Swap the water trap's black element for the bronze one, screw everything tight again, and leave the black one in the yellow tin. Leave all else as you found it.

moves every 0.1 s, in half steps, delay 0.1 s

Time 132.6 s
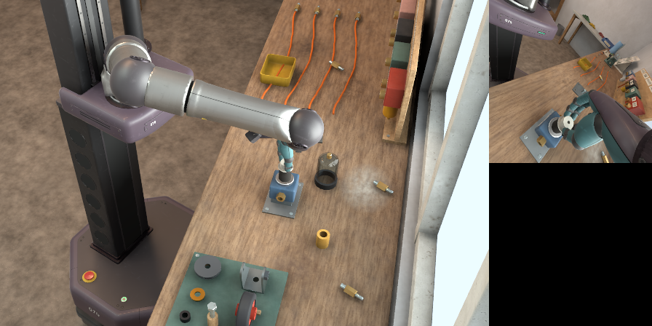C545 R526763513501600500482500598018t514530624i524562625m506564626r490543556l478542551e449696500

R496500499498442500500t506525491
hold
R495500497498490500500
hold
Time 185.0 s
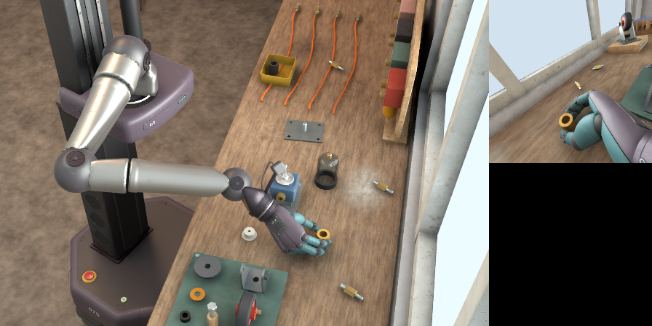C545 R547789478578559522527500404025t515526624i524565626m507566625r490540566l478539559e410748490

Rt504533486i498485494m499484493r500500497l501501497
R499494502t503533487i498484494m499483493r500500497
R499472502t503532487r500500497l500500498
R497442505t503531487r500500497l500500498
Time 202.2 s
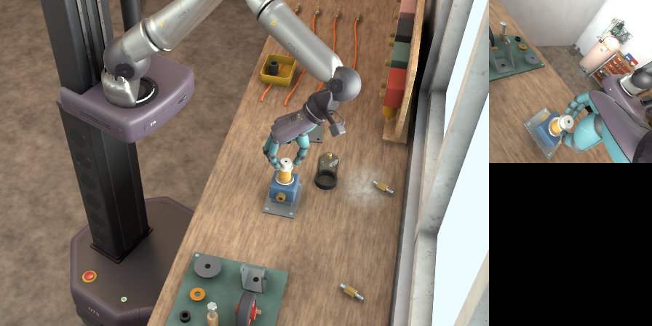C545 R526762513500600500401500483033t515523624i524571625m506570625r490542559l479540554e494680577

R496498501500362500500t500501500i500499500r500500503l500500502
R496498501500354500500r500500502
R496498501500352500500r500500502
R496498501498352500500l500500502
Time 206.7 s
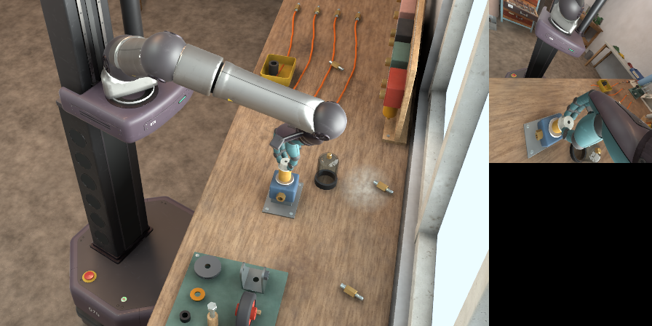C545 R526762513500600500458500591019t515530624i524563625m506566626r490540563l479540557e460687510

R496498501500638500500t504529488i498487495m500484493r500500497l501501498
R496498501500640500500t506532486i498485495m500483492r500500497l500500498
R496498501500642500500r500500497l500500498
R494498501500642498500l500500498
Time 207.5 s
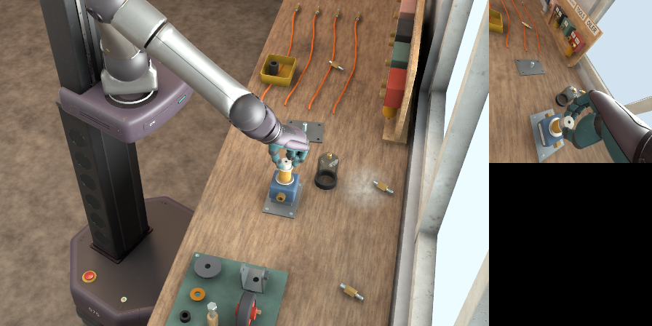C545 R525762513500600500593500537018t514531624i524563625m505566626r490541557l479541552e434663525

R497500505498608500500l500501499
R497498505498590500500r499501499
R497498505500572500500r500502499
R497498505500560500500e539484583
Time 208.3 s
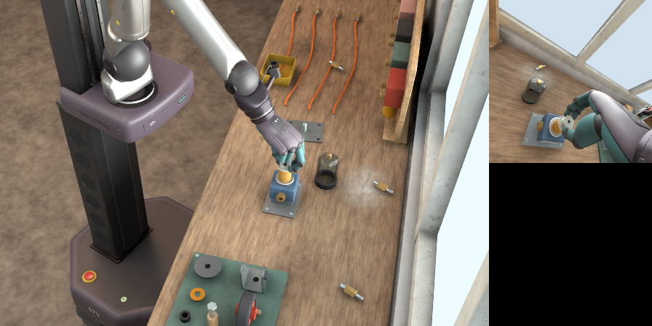C545 R525763513500600500582500443018t514531624i524563625m506566626r490543556l478542551e446651562

R499498504500552502500t506526490i498486495m500484493e542504572
R499498504500556502500
R499498504499560502500e542510564
R499498506500578502500
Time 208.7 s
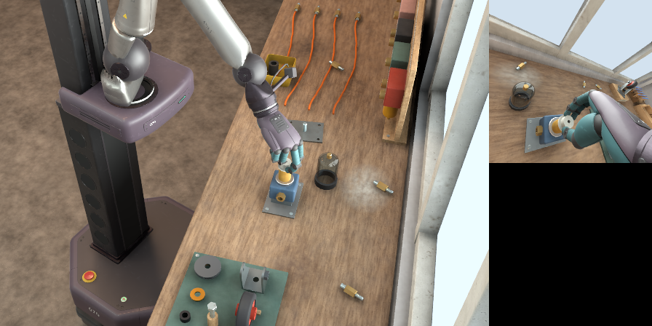C545 R525763513500600501563501422018t515531624i524563625m506566626r490543556l478542551e451652571

R501498504500600500500
R501498504498620500500
R501498504498632500500
R501498504499638502500
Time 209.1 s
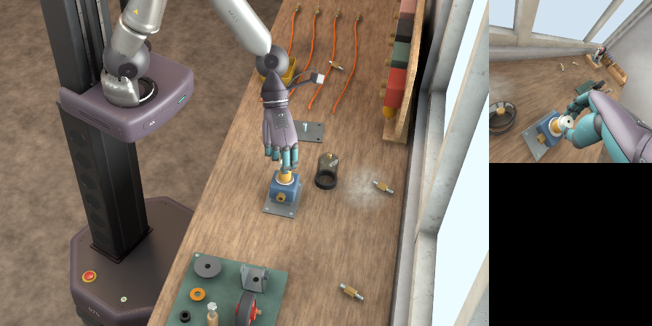C545 R525763513501600501509501400018t515531624i525563625m506566626r490543556l478542551e462656582

R501498504500640502500
R502498501502640501500
R500498502502640500500t505525490i497487495m500485493
R500498500502640500500
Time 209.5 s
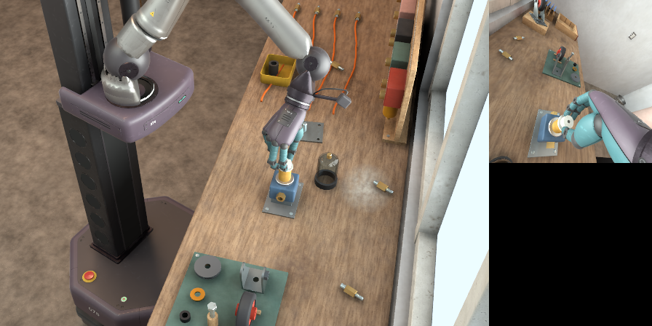C545 R525763513500600500433500426018t515531624i525563625m506566626r490543556l478542551e480668588

R500498500502638500500
R500498500502618500500
R500498500502590500500t504527489i497486495m499484492
R498498500502554500500
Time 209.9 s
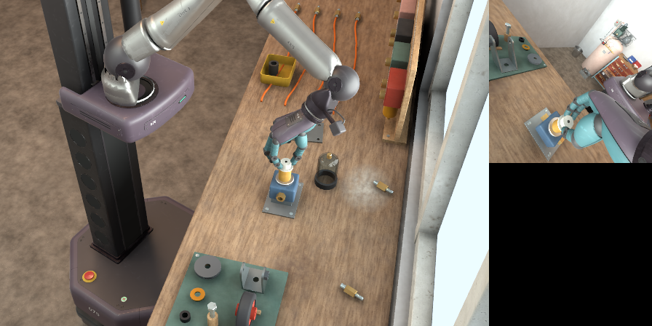C545 R526763513500600499400500498019t516531624i524563625m506566626r490543556l478542551e495682577

R498498500502526500500
Rt503522492i498488496m501487494
Rt503520493i498489497m501488495
hold
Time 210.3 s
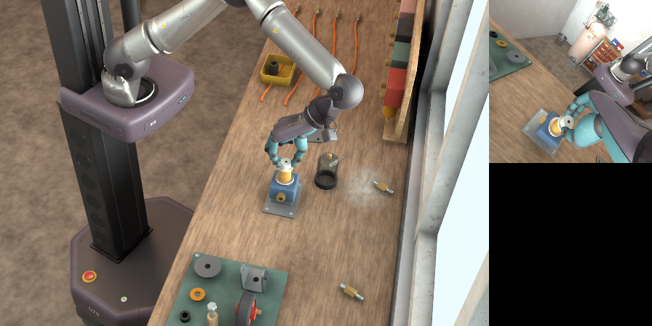C545 R526763513500600500400500510019t517531624i523564625m506565625r490543556l478542551e496683575

R498498499500500500500t502520493
hold
Rt501512496i499493498m500492497
R498498499500498498500t500502500i500499500m500499500
R496498499500494498500t500498500i500502500m500502500
R498498500500484500500t500496500i500504500m500504500
R498498500500470500500t500494500i500505500m500506500r500499501l500499501
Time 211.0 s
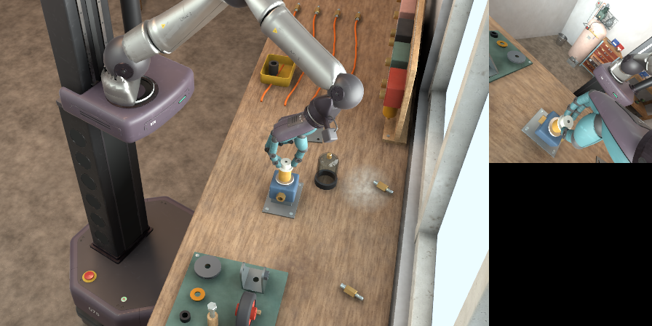C545 R526763513500600500400500509021t516529624i524565626m505566626r490543556l478542551e496683575

R498498500500450500500t499494500i500505500m501503500r500499502
R496498501500424500500t499496500i500503500r500498506l501498505
R496498501500394500500i500501500r500499504l500499503
R496498501500372500500t499500500r500497504l501499506
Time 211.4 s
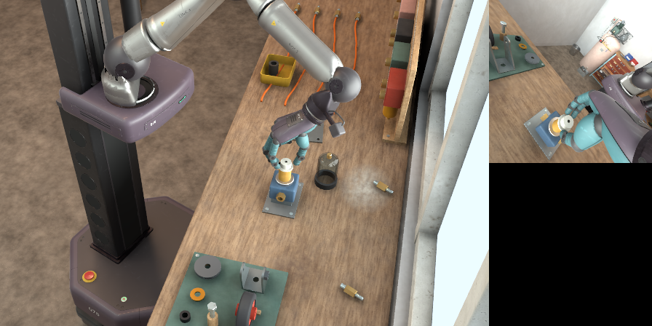C545 R526763513500600500401500483032t516523624i524570625m506571626r490541558l478541553e494680579

R496498501500358500500r500498503
R496498501498354500500r500499503l501499504
R496498501498352499500r500500502l500500502
R496498501498352499500l500500501
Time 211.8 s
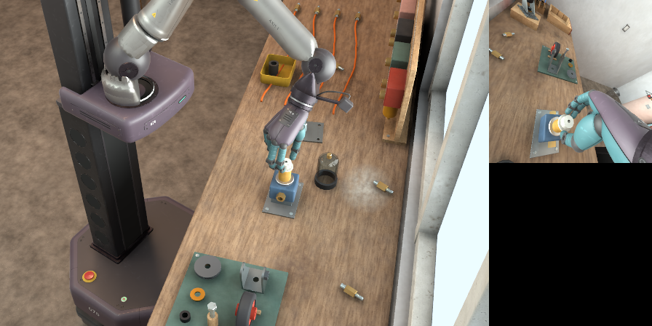C545 R526762513500600501451501413032t515523624i524571626m506570626r490539564l479539559e475664588

R496500501500354498500r500501501
R496500501500364500500r500501501
R496498501500384498500r500501501
R496498501500402498500
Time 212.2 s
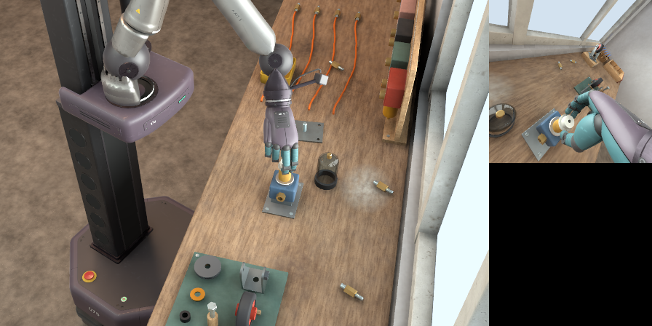C545 R525763513499600501524501403032t515523624i524571626m506570626r490540565l479539559e462656582

R498496499500418498500r500500501
R497496497500434498500e451486427
R497496497500444498500
R498498499500450498500
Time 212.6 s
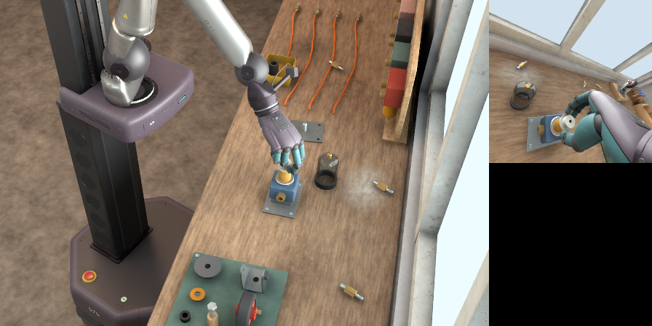C545 R525763514499600501569502428032t515523624i524571626m506570626r490540566l479539559e451651569

R496498499500452498500e458500430
R496496499500452498500
R496498499500450500500e461508433
R498498499500444500500
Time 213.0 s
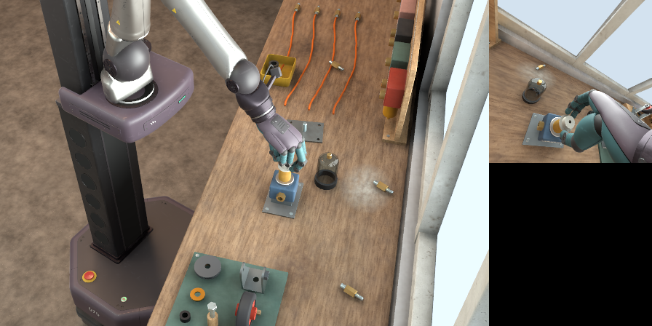C545 R525763514499600501587501451032t515523624i524571626m506570626r490540566l479539559e444651558

R498500499500432500500e463518416
R498498499500420500500
R500496498500400498500
R500498498500382498500
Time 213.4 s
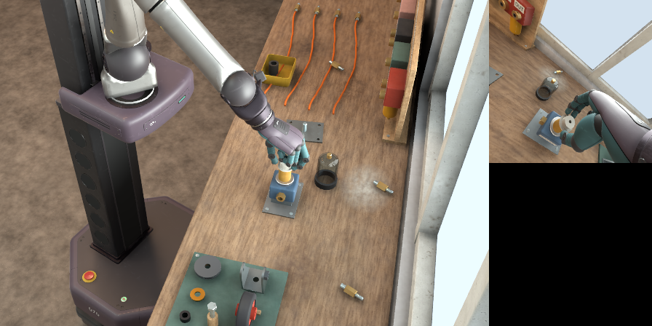C545 R525763513498600500599502486032t515523624i524571626m506570626r490540566l479539559e438654544

R498498499500366498500
R497500497500358500500
R498500499500354500500
R498502499500352502500
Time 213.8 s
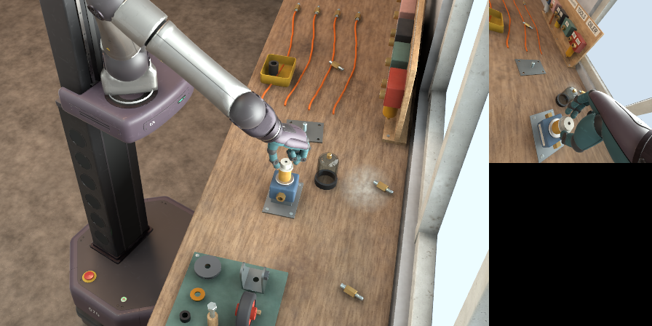C545 R526762513500600499577500564032t515523624i524571626m506570626r490540566l479539559e437668519

R496502499500352502500
R496502499499352502500
R498502500499352502500
R499502502499352502500
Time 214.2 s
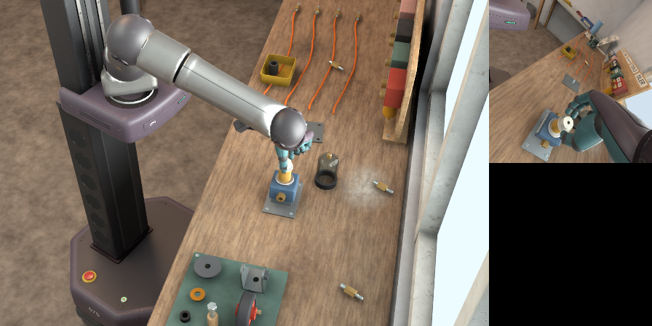C545 R525762513502600500500500600032t515523624i524571626m506570626r490540566l479539559e451682509

R500502502497374505500
R499502502497404505500
R499500502497444503500
R499500502499472502500
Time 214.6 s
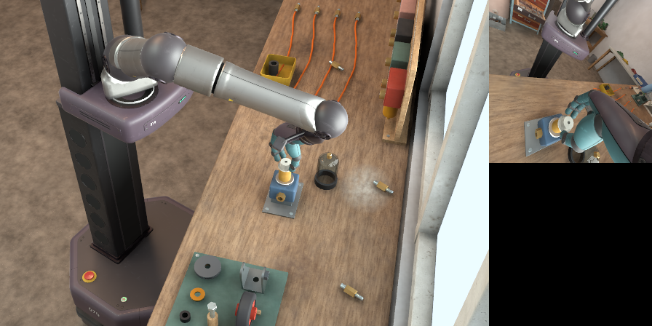C545 R526762513501600501440500580032t515523624i524571626m506570626r490540566l479539559e462688510

hold
hold
R498500500498500500500
Rt500503500i500496500m500496500
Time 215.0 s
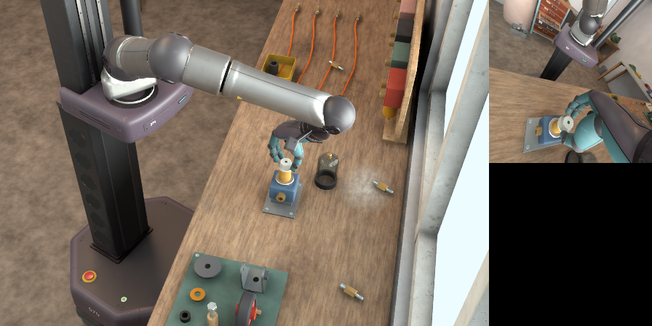C545 R526762513500600500430500572032t515523624i524571626m506570626r490540566l479539559e464689511

Rt500510500i500494500m500494500
R498500500500502500500
R498500500500504500500t500504500i500494500m500494500
R498500500500510500500t500503499i500498500m500497499
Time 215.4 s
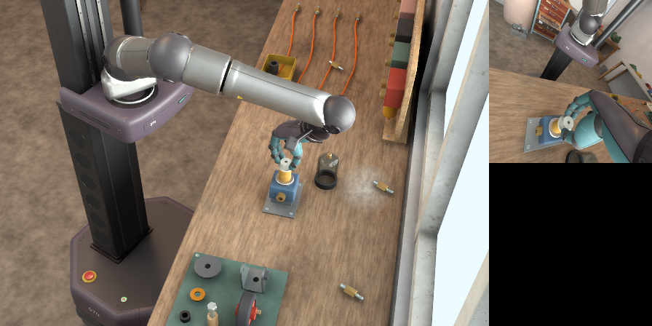C545 R526762513500600500431500572022t515529625i524565626m506566626r490540566l479539559e464688511

R496500501500522500500t502516495i499492498m499491496r500501498l500500498
R498500499500540500500t503529489i498487495m499485493r500500497
R496500499500574498500t504533486i498485494m499483492l501500497
R496500499500606498500t505534485i498484494m500481492r500500497
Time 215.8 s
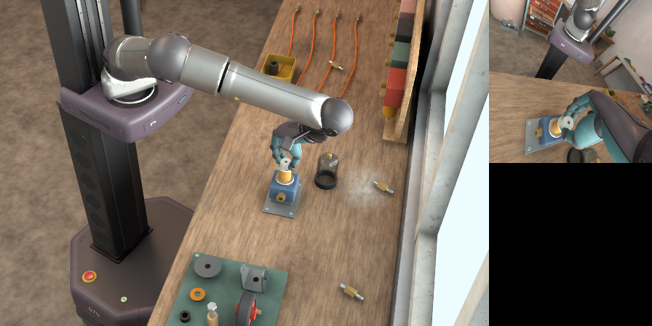C545 R526763513500600500439500579019t514530624i524563625m506565626r490540564l478539558e463688511

R496498499500628498500m500481491r500500497l501501498
R496498499500638500500i497485495r500500497l500500498
R494498499500640500500t507531487i496487495m498482492r500500497l500500498
R494498501500642500500t508528489i497488496m498484493r500500497l500500498
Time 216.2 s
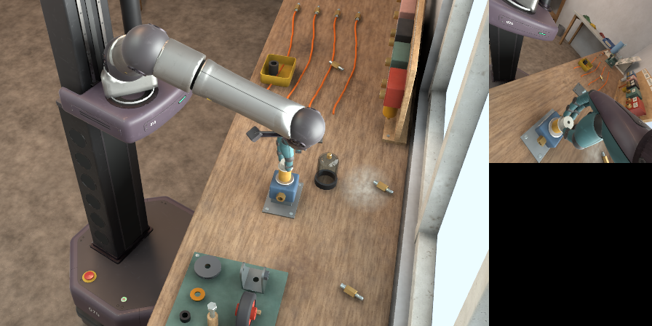C545 R526763513500600500512500599018t512531624i525562625m507566626r490540561l479540555e446678511

R494498501500642498500t508525490i497489496m499485493l500501498
R497498503500640498500t507524491i498489496r500501498l500501498
R495500503500638500500t507523492i498490497m500486494l500501498
R495500503500636500500r499501498
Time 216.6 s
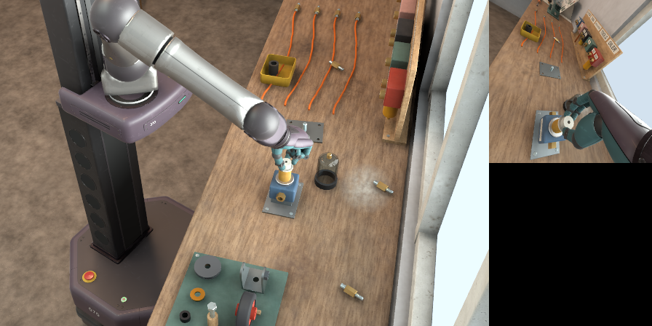C545 R526763513500600500581500558018t513531624i524562625m506565626r491540558l479541552e434664524

R495500503500626500500t507522492r499501499l500501499
R495500505498612500500
R495500505498594500500
R496500507498576500500t505523492i498488496m500485494r500502499
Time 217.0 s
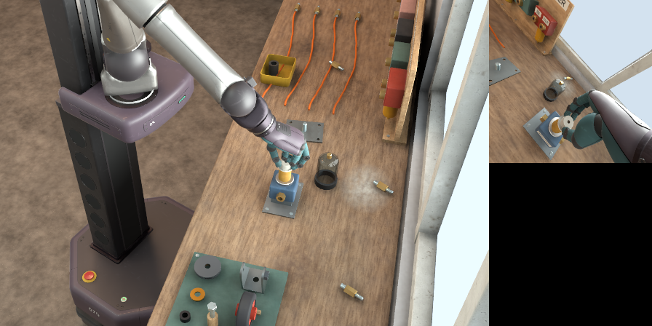C545 R525763513499600500599501490018t515531624i524563626m506565626r490541557l478542551e437654544

R498500507500562500500t505524491m500485493e539482585
R498500507500554500500
R498500507500550500500
R498500507500548500500e541496576
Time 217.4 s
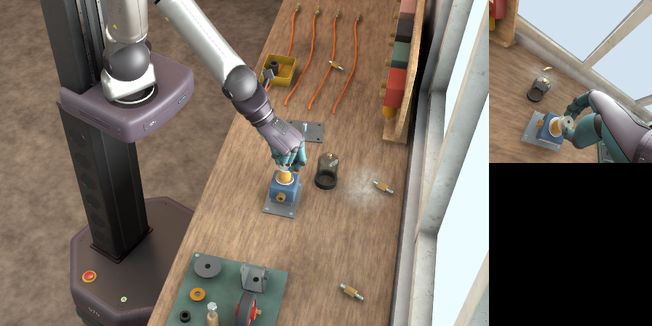C545 R525763513500600500590500457018t514531624i524563625m506565626r490543556l478542551e442652555

R498500507500548502500
R499500506500552502500e542504570
R499500506500556502500
R499500506500560502500e542510564
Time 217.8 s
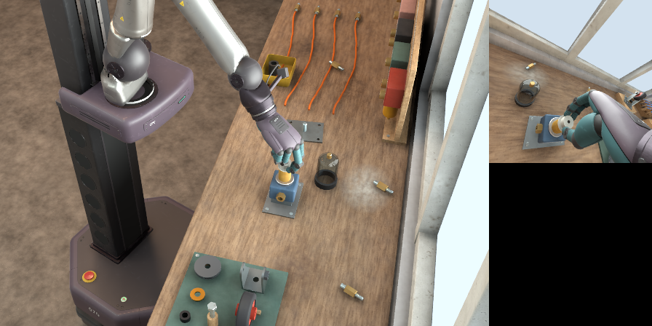C545 R525763513500600501574500433018t514531624i524563625m506566626r490543556l478542551e450651567

R499500506500574502500
R499500504500596502500
R501500504500616500500t507524491i498487495m500484493
R501498506498630500500
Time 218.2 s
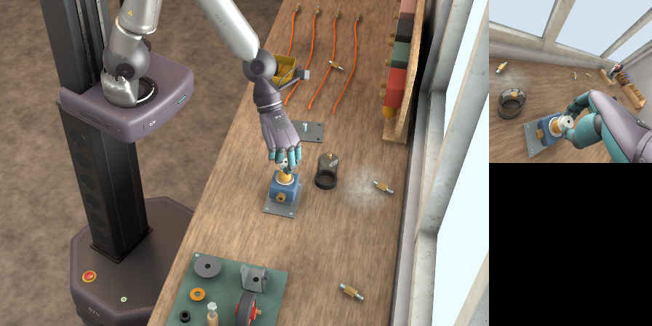C545 R525763513500600501532501405018t515531624i524563625m506566626r490543556l478542551e462656582

R501498504500636500500t506525491
R503498503500640502500m499484493
R503498503502640500500
R502498501500640500500t505526490i497486495
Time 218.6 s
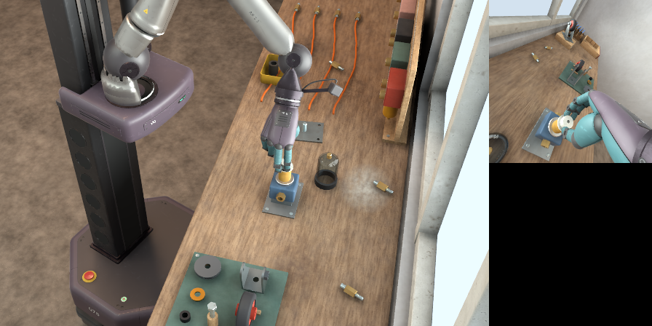C545 R525763513501600500463500407018t515531624i525563625m506565626r490543556l478542551e475664589

R502498501502640500500
R500498500502640500500
R500498500502624500500
R500498500502598500500
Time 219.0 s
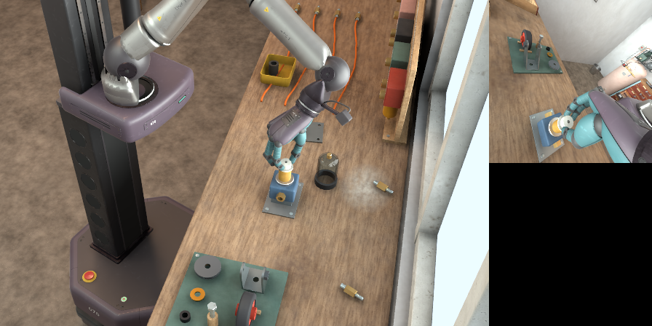C545 R525763513501600499403501474018t515531624i524563625m505565626r490543556l478542551e494681581

R500498500502562500500
R498498500502532500500
hold
hold
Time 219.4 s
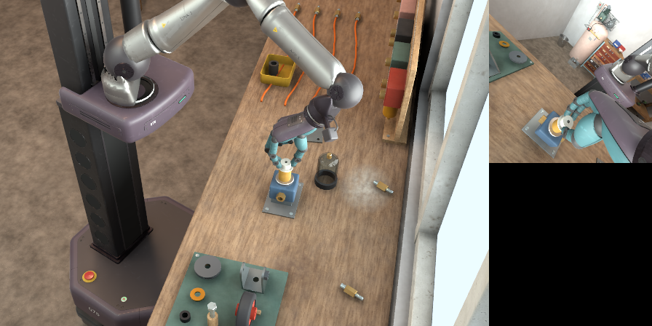C545 R526763513500600500400500509018t516531624i524563625m505565626r490543556l478542551e497684576

Rt503518494i498490497m500488495
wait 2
R498498499t502518494
hold
Rt502519494
Rt502520493i498489496m501487494
hold
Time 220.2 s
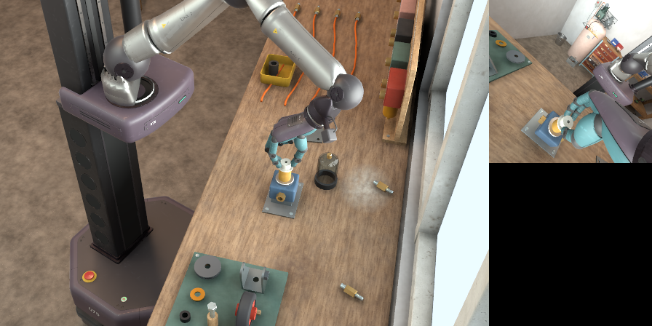C545 R526763513500600500401500510019t516531624i524563625m505565626r490543556l478542551e497684575

hold
Rt502523492i498488496m499486493
R497496497500498500500t501511497i499494498m500493497
R498496499500494500500t500499500i500501500m500501500
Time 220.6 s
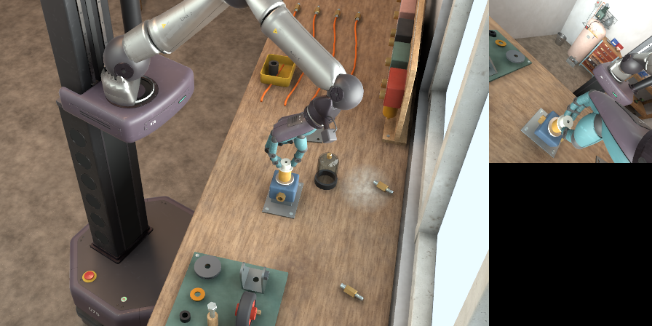C545 R526763513500600500401500510019t515531624i524563625m506565626r490543556l478542551e497684575

R498496499500486500500t501497500i500503500m500503500
R496496499500476498500t501496500i500504500m500504500
R496498499500456498500t500494500i500505500m500505500r500498502l500499502
R496498501500434498500r500499504l501498503
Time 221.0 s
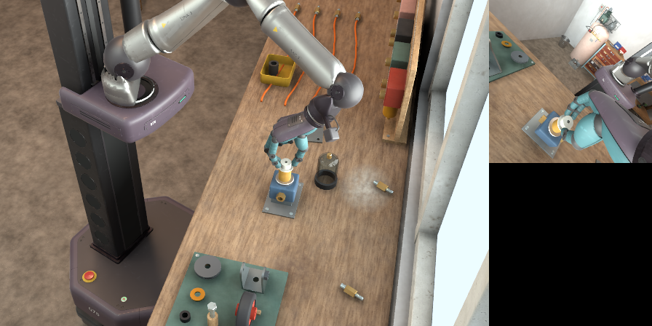C545 R526762513500600500400500503024t516528624i524566625m506568626r490543556l478542551e496683576

R498500500500402500500r500497504l501498506
R498498500498378500500m500500499r500499506
R496498501498360500500r500499503l500500503
R497498503498354500500r500500502l500500502
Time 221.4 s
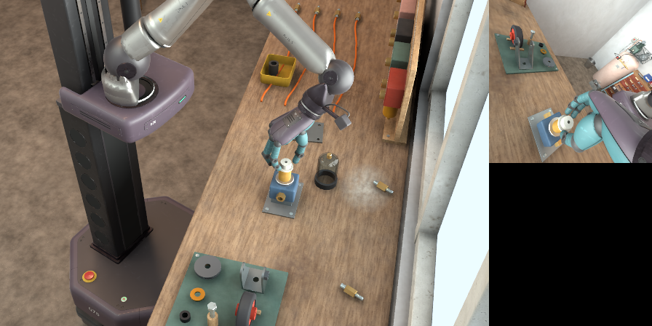C545 R526763513501600501411501455032t515523624i524570625m506571626r490540561l479539556e490676584

R496498501498352500500r500500502l500500502
R496500501498352500500
R496500501500354500500r500500502
R497500503500360500500r500500502
